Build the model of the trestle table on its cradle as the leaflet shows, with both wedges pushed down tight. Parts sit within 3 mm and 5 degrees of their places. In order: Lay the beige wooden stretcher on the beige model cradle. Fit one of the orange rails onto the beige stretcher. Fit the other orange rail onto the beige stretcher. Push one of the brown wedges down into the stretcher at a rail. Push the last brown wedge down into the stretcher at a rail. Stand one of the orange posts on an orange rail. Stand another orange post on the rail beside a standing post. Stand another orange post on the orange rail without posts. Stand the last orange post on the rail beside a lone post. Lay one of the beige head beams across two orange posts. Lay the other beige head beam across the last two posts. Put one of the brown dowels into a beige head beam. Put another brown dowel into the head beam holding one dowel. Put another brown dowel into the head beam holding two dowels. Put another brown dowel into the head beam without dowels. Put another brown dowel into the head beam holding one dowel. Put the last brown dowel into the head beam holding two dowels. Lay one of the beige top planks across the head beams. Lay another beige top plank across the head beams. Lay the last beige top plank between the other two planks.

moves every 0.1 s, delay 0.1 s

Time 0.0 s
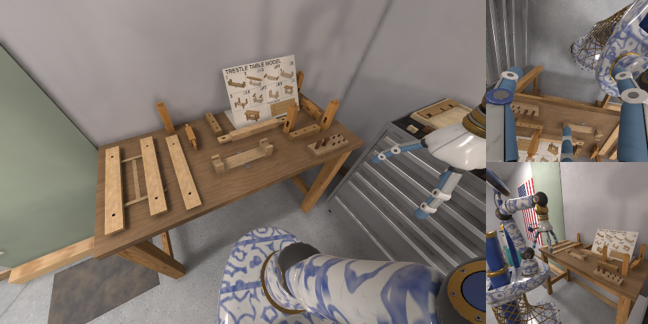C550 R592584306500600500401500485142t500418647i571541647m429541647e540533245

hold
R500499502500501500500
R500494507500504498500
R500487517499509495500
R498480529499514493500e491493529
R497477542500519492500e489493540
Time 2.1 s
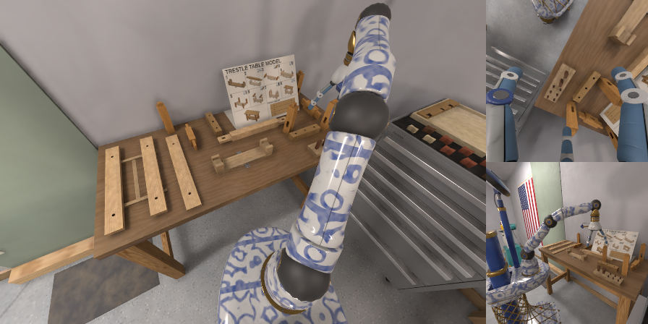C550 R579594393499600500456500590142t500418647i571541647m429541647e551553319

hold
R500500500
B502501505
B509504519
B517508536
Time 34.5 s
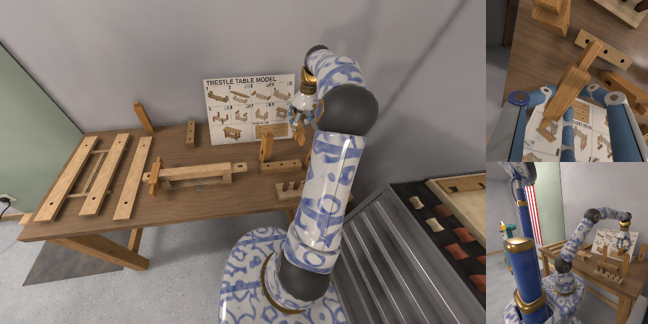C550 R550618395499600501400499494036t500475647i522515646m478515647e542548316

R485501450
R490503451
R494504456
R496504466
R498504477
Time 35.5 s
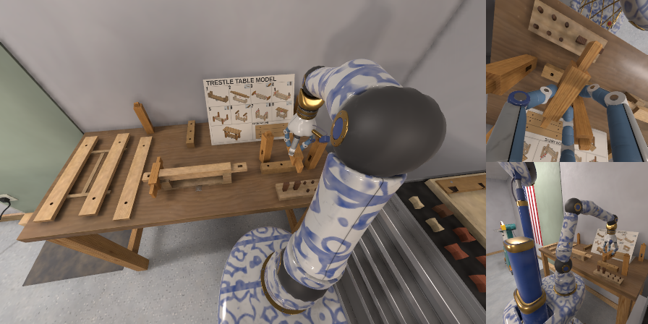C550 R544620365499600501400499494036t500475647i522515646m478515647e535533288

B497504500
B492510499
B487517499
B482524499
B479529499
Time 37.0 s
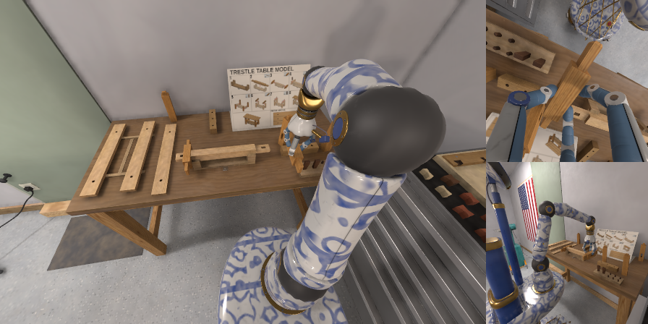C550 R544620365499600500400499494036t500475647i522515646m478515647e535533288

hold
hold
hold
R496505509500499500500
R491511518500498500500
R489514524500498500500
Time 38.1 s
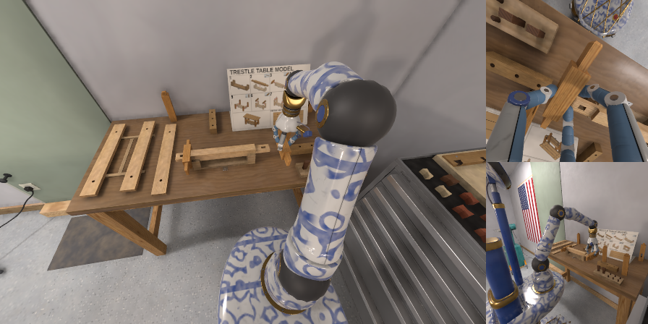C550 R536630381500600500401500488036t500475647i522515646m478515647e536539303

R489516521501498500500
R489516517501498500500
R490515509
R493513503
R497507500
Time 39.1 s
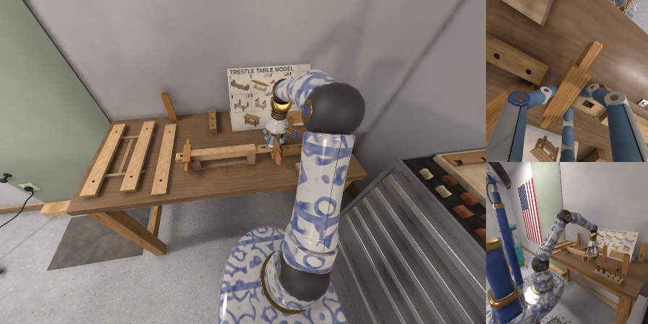C550 R529640390499600500401500486036t500475647i522515646m478515647e535546315

R496499498502500498500
R495499499502500498500
R496499500
R497500499
R497500499
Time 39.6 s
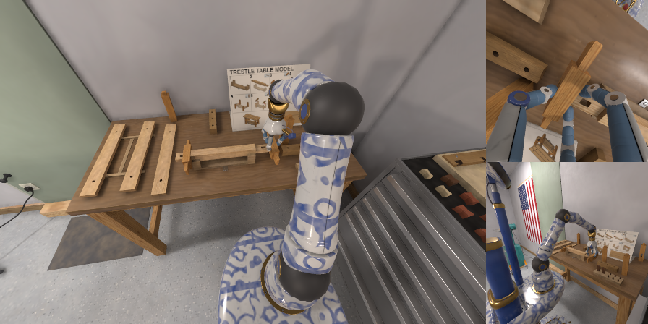C550 R528640389502600502401502486036t500475647i522515646m478515647e533545314

R496500499
R496500499
R498499500
hold
hold
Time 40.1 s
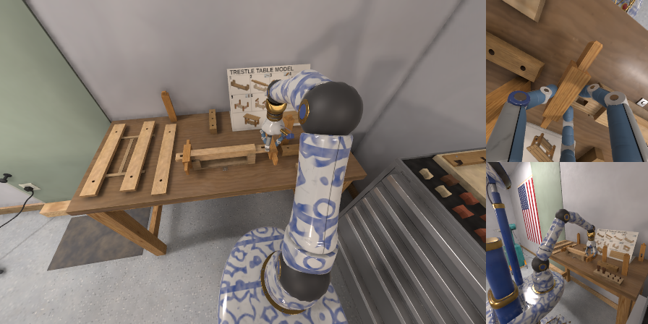C550 R526640389502600502401502486036t500475647i522515646m478515647e533545314

hold
R496500499
R493500499
R492499499
R493499499
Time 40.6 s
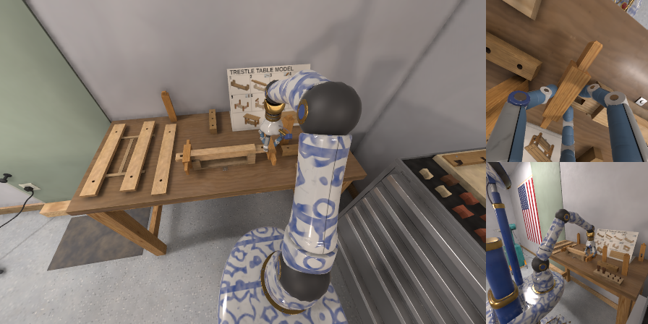C550 R524640389502600502401502486036t500475647i522515646m478515647e532545314

R495499499
hold
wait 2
R501500500t500501499i501499500m499499500
Rt500499500i499500500m500499500
Ri501500500m499500500
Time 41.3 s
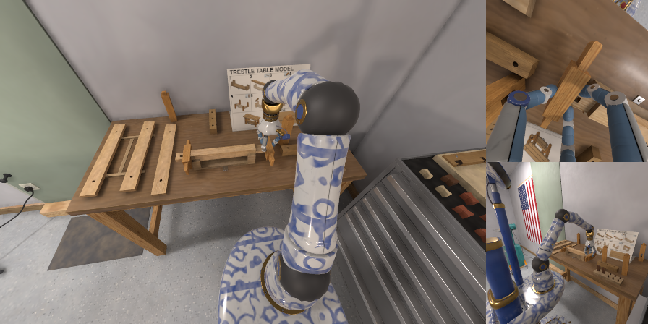C550 R522640389502600502401502486037t500474648i522515646m478515647e531545313

Rt500500499i502500500m499501500
Rt500499500i503501500m498501500
R499499500t500498500i503501500m497501500
R496498499499500501500t500491499i509504500m492503500
R492498499498500502500t500487499i512505500m489504500
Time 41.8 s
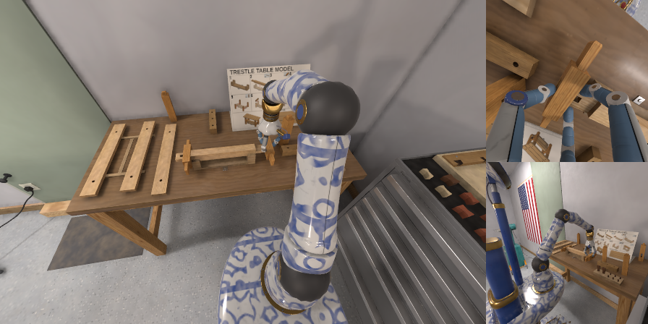C550 R522640389502600502401502486042t500471648i524516646m476517647e531545313

R489499498498500501500t500490499i509503500m492503500
R488499498t500496500i504501501
R487499498t500501500i501500500
R486499498
R486500498499500501500
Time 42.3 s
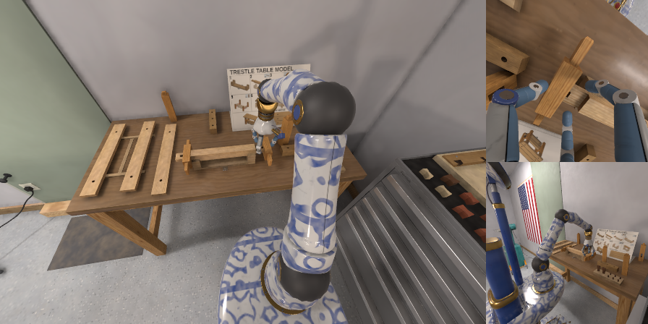C550 R517639388500600500401500486064t500459647i535520647m466520647e530545314

R486500498
R487500499
R488499499
R491499499
R494500499
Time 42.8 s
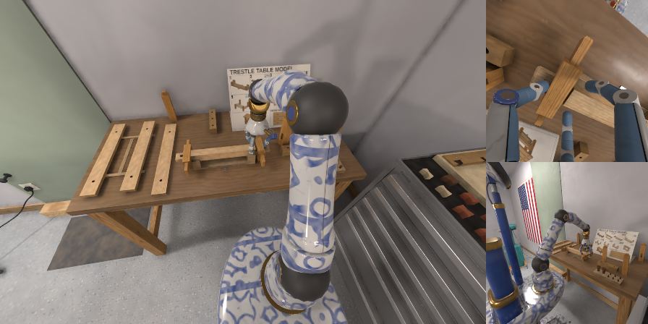C550 R509639387500600499401500486064t500460647i535520646m466520647e527545314

R497500499
hold
hold
Rt500502499
R501497500
R504492500t500503499
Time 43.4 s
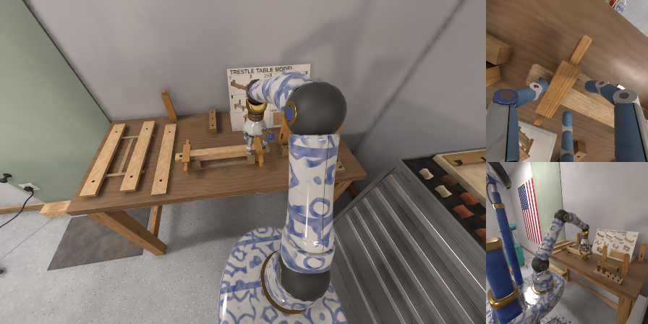C550 R508639386500600499401499486064t500459647i535520646m466520647e527545314

R505488500
R503487500t500501500
R501489500t500499500
hold
R500498500
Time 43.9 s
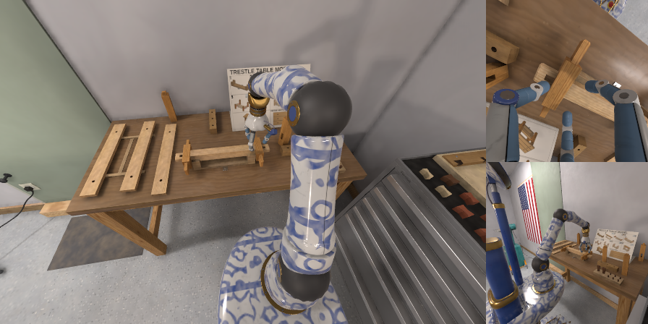C550 R509633386500600499401499486063t500461646i535520646m466520647e528544312

hold
hold
R512496497t500504500i496497500m505497499
R526493494t500510500i491495500m509494499
R540490490t500511501i490494500m510493500
R548490487t500510500i490494500m508495500
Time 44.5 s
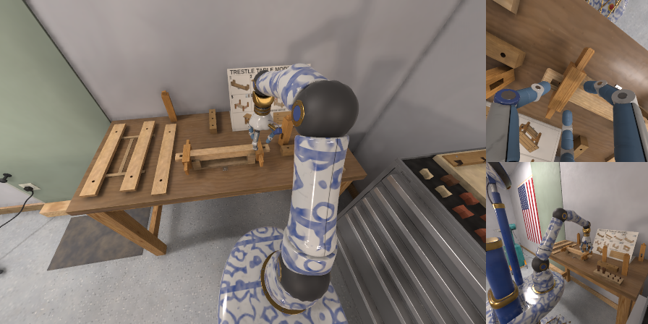C550 R515631385500600499401499486055t500465646i531518646m470518646e529542310

R551493486t500505499i492495498m508496498
R551497487t500501500i499499500m501499500
R548500488t500503499i497498499m503498499
R545503488t500511497i487493495m512493495
R542505489t500501500i499500500m501500500
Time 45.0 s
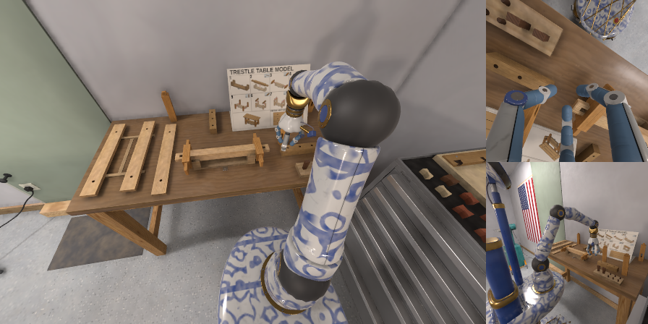C550 R542629378499600499401499486035t500474646i522512646m478512646e537539302

R539507490t500506498i492496497m508496497
R537509490t500495502i507504503m493504503
R534510491
R532511492
R529511492
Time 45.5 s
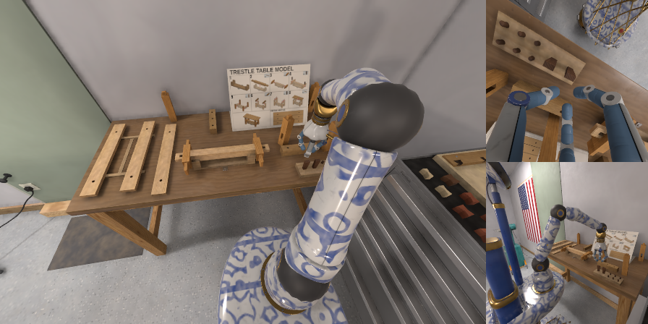C550 R563633373499600499401499486028t500477646i519511645m481511645e544539301

R524510493
R519508495
R511505497
hold
hold
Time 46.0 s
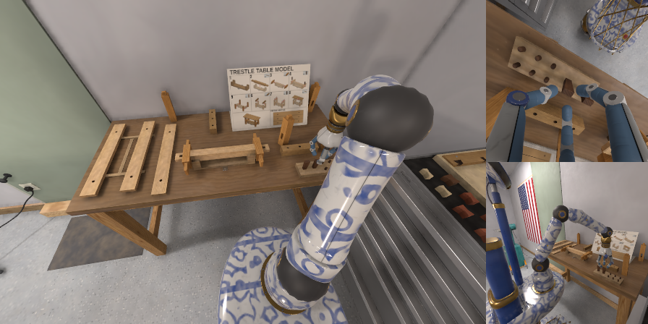C550 R575638370499600499401499486034t500475646i522513646m478513646e548540302

hold
R500505501
R500511501
R500512501
R499510500
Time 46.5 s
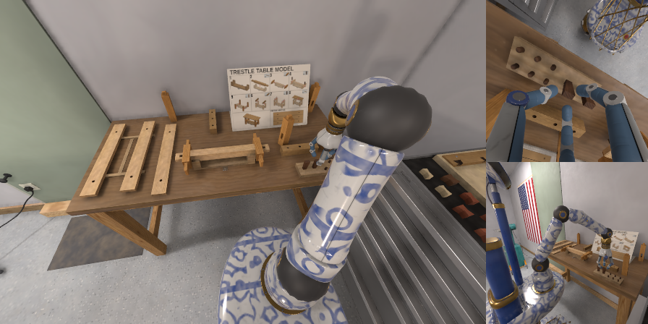C550 R575641370499600499401499486034t500475646i522513646m478513646e548541303

R499506500501500500500
R500502500
hold
hold
Rt500508501i493496501m507496501
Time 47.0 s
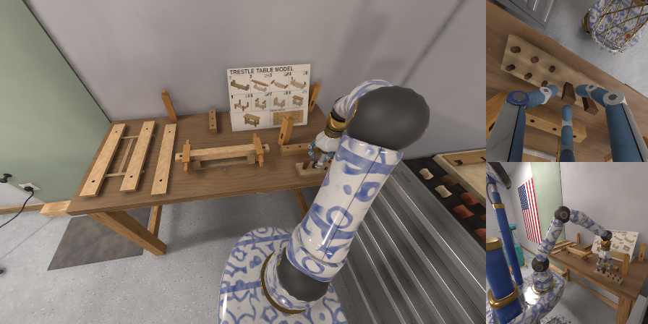C550 R575643370499600500401499486034t500475646i522513646m478513646e549542304

Rt500510501i494496501
Rt500511500i494496501
Rt500507499i492496499m507496499
hold
hold
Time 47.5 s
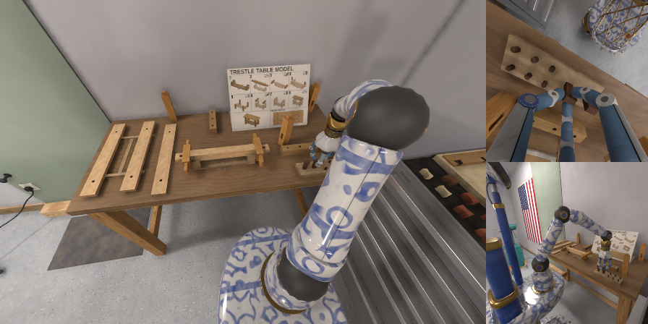C550 R575643370499600500401499486013t500487647i513508647m487508647e549542304

Ri496497499m505497499
Rt500502500i494496498m507496499
Rt500503500i492496497m509496498
Rt500504499i490496496m511496496
Rt500505498i489496494m512496494
R500500500t500505497i487496493m512497494
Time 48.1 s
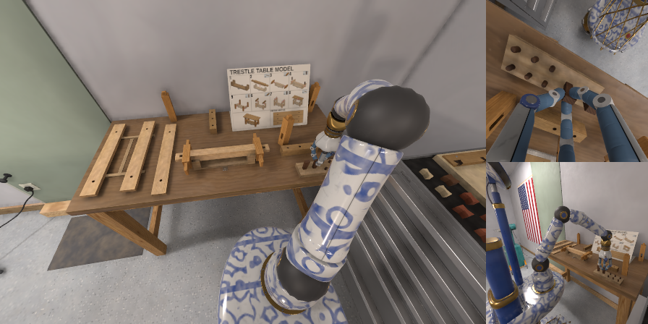C550 R575643370499600500401499486009t500487648i512506648m488506648e549541304

R500499500
R500492500
R500485501
R499481507
R497480515
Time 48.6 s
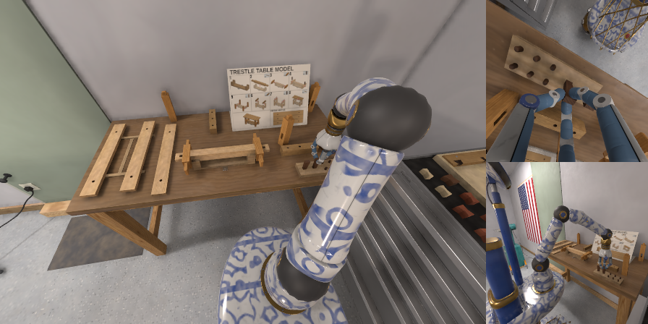C550 R575640370499600500401499486009t500488647i512506647m489506648e548541303

R490479524
R483478530
R475482525500500501500
R470488516
R469492508500500501500
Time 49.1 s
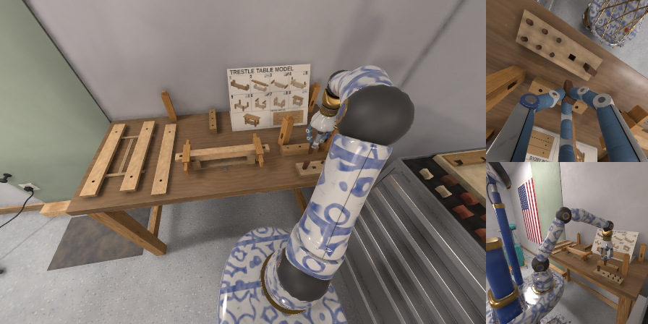C550 R568629382499600500401499486009t500488647i511506647m488506648e546543308

R470494504
R472494504500500502500
R472495504
R472495503
R471495503500500501500
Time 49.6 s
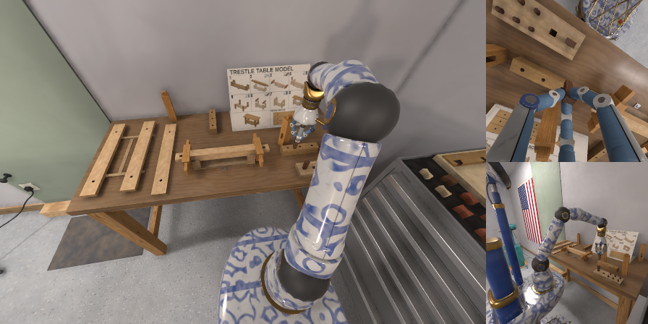C550 R551625386497600500401497486009t500488647i511506647m488506648e541542308

R472495503500500502500
R472495504
R472495504500499502500
R471495503
R472495503500500501500
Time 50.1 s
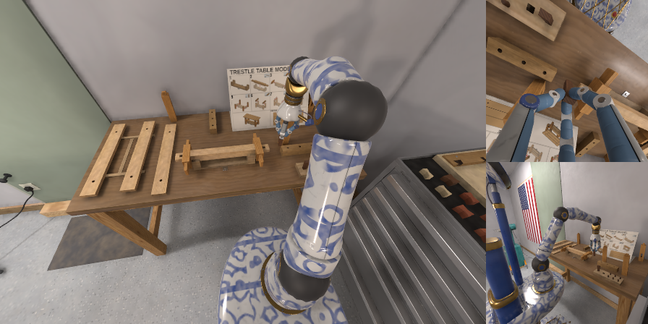C550 R535622387495600499401495485009t500488647i511506647m488506648e537542308

R473496503500500501500
R477501503
R482506502500500501500
R490510501
R497512500
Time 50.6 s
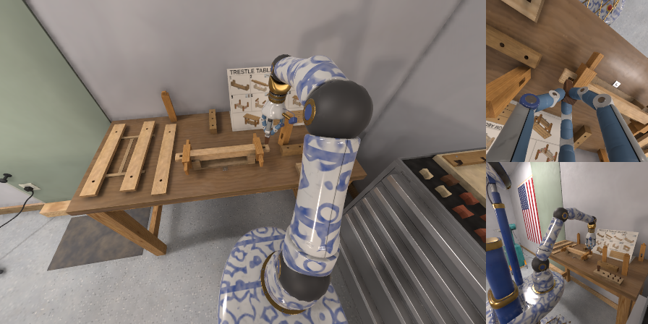C550 R522622389493600499401493485009t500488647i511506647m488506648e533543310

R499508500
hold
hold
hold
R501500500500500501500
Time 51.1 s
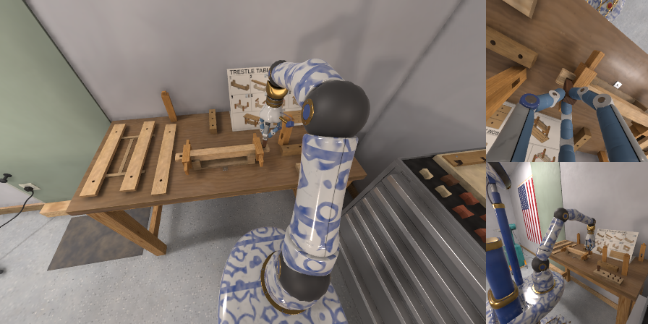C550 R520626389493600499401493485009t500488647i511506647m488506648e533543311

R501502499501501503500
R501504499502501505500
R501504499502501504500
R500504500
R499504500
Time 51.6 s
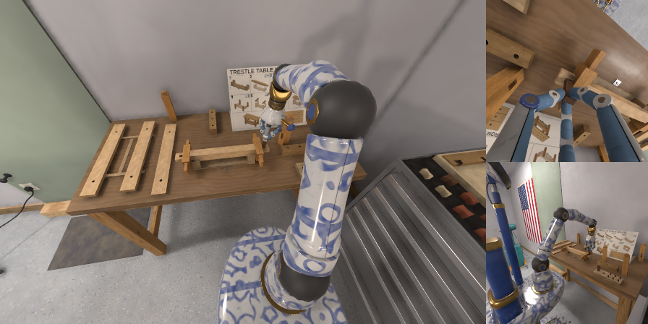C550 R521627389488599502402488486009t500488647i511506647m488506648e534542310

R500505500
R500505500
R500505500
R500506499
R500506499
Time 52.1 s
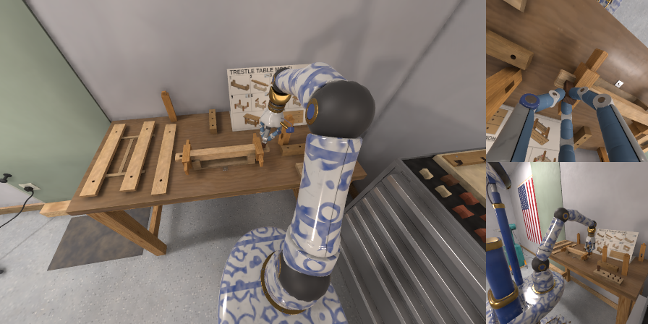C550 R520630389488599502402488486009t500488647i511506647m488506648e535543310

R499505500
R499505500
R499505500
R500505500
R500506500
